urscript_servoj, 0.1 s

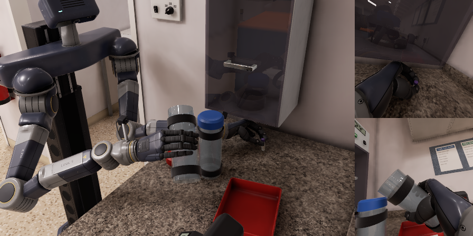R joints 55 53 -74 104 -13 -14 104, 613 -119 190, 67 71 -24, 59 -31 75, 56, tips 16 12 124, 21 87 127, 4 80 125, -12 84 122, -28 88 109. L joints -43 52 49 69 -95 -53 117, 704 213 45, 85 16 -50, 4 -97 -24, 6, tips 15 -36 124, 24 -57 125, 6 -56 125, -9 -40 61, -21 -39 55. Torso joints 494. Camera 1027 -745 676, -51 71 -48, 82 57 -3
servoj([0.9671, 0.9292, -1.2924, 1.8089, -0.2233, -0.2394, 1.8145]) # right
rq_move(106) # right
set_thumb([0.016, 0.012, 0.124]) # right
set_index([0.021, 0.087, 0.127]) # right
set_middle([0.004, 0.080, 0.125]) # right
set_ring([-0.012, 0.084, 0.122]) # right
set_little([-0.028, 0.088, 0.109]) # right
servoj([-0.7484, 0.9049, 0.8489, 1.1962, -1.6628, -0.9170, 2.0434]) # left
rq_move(240) # left
set_thumb([0.015, -0.036, 0.124]) # left
set_index([0.024, -0.057, 0.125]) # left
set_middle([0.006, -0.056, 0.125]) # left
set_ring([-0.009, -0.040, 0.061]) # left
set_little([-0.021, -0.039, 0.055]) # left
set_torso([0.494])

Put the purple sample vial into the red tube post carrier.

servoj([0.9686, 0.9332, -1.2939, 1.8117, -0.2209, -0.2422, 1.8149]) # right
rq_move(145) # right
set_thumb([0.013, 0.047, 0.116]) # right
set_index([0.021, 0.081, 0.128]) # right
set_middle([0.004, 0.063, 0.121]) # right
set_ring([-0.012, 0.078, 0.121]) # right
set_little([-0.027, 0.084, 0.110]) # right
servoj([-0.8694, 0.8198, 0.8845, 1.3798, -1.5688, -0.9192, 1.9347]) # left
rq_move(255) # left
set_thumb([0.016, -0.048, 0.120]) # left
set_index([0.023, -0.052, 0.123]) # left
set_middle([0.006, -0.049, 0.122]) # left
set_ring([-0.010, -0.040, 0.058]) # left
set_little([-0.021, -0.040, 0.053]) # left
